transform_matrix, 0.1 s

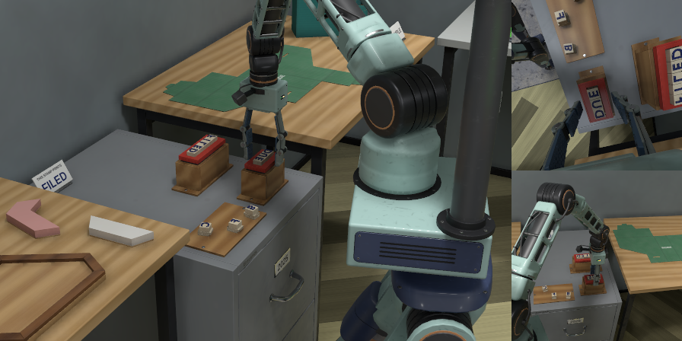R 340 -459 808, -1 0 -100, 96 -29 -1, 68. Base. Camera 40 1317 1694, 16 -87 -46, -98 -18 0
matrix: 0.290 0.957 -0.006 0.340 0.957 -0.290 -0.001 -0.459 -0.002 -0.005 -1.000 0.808; gripper: 0.068
base: 0.000 0.000 0.000

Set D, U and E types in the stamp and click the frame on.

matrix: 0.290 0.957 -0.005 0.338 0.957 -0.290 -0.002 -0.458 -0.003 -0.005 -1.000 0.833
